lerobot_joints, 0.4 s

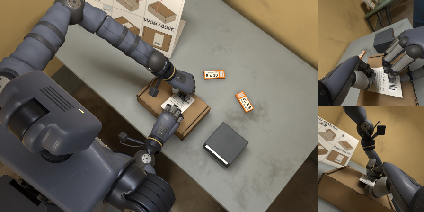R joints -25 21 -38 122 106 37 -94, 386 -74 102, 67 18 -72, 74 -5 67, 15, tips 15 32 124, 21 62 126, 4 62 126, -13 62 122, -28 64 109. L joints 82 15 -118 90 71 -20 22, 467 -87 87, -7 -10 -99, -38 92 -6, 0, tips 15 -43 121, 22 -51 126, 4 -46 123, -12 -49 121, -28 -53 109. Torso joints 780. Base. Camera 32 -281 1332, 27 19 -94, 58 -82 0
{"right_j1.pos": -24.6, "right_j2.pos": 20.6, "right_j3.pos": -38.3, "right_j4.pos": 121.8, "right_j5.pos": 106.4, "right_j6.pos": 37.4, "right_j7.pos": -93.6, "right_grip.pos": 16, "right_thumb_x.pos": 15.1, "right_thumb_y.pos": 31.6, "right_thumb_z.pos": 124.3, "right_index_x.pos": 21.1, "right_index_y.pos": 61.5, "right_index_z.pos": 125.6, "right_middle_x.pos": 3.9, "right_middle_y.pos": 62.1, "right_middle_z.pos": 125.8, "right_ring_x.pos": -12.5, "right_ring_y.pos": 62.2, "right_ring_z.pos": 121.9, "right_little_x.pos": -27.8, "right_little_y.pos": 64.3, "right_little_z.pos": 109.5, "left_j1.pos": 82.1, "left_j2.pos": 15.0, "left_j3.pos": -117.7, "left_j4.pos": 90.5, "left_j5.pos": 71.2, "left_j6.pos": -20.1, "left_j7.pos": 22.1, "left_grip.pos": 0, "left_thumb_x.pos": 14.9, "left_thumb_y.pos": -42.8, "left_thumb_z.pos": 121.2, "left_index_x.pos": 22.4, "left_index_y.pos": -51.5, "left_index_z.pos": 125.5, "left_middle_x.pos": 3.6, "left_middle_y.pos": -46.0, "left_middle_z.pos": 122.9, "left_ring_x.pos": -12.2, "left_ring_y.pos": -49.2, "left_ring_z.pos": 120.9, "left_little_x.pos": -27.8, "left_little_y.pos": -53.3, "left_little_z.pos": 109.4, "t1.pos": 780.0, "forward.pos": 0.0, "left.pos": 0.0, "turn_left.pos": 0.0}

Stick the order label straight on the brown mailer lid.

{"right_j1.pos": -24.3, "right_j2.pos": 20.7, "right_j3.pos": -38.1, "right_j4.pos": 121.7, "right_j5.pos": 107.0, "right_j6.pos": 37.4, "right_j7.pos": -93.7, "right_grip.pos": 16, "right_thumb_x.pos": 14.9, "right_thumb_y.pos": 31.7, "right_thumb_z.pos": 124.3, "right_index_x.pos": 21.0, "right_index_y.pos": 61.7, "right_index_z.pos": 125.7, "right_middle_x.pos": 3.9, "right_middle_y.pos": 62.2, "right_middle_z.pos": 125.7, "right_ring_x.pos": -12.5, "right_ring_y.pos": 62.2, "right_ring_z.pos": 121.9, "right_little_x.pos": -27.8, "right_little_y.pos": 64.4, "right_little_z.pos": 109.5, "left_j1.pos": 81.5, "left_j2.pos": 14.5, "left_j3.pos": -118.5, "left_j4.pos": 89.4, "left_j5.pos": 72.4, "left_j6.pos": -19.7, "left_j7.pos": 20.8, "left_grip.pos": 0, "left_thumb_x.pos": 14.1, "left_thumb_y.pos": -42.6, "left_thumb_z.pos": 121.8, "left_index_x.pos": 22.6, "left_index_y.pos": -52.7, "left_index_z.pos": 125.9, "left_middle_x.pos": 3.1, "left_middle_y.pos": -50.1, "left_middle_z.pos": 125.5, "left_ring_x.pos": -12.5, "left_ring_y.pos": -51.7, "left_ring_z.pos": 121.9, "left_little_x.pos": -27.8, "left_little_y.pos": -53.5, "left_little_z.pos": 109.4, "t1.pos": 779.3, "forward.pos": -0.1, "left.pos": 0.0, "turn_left.pos": 0.0}
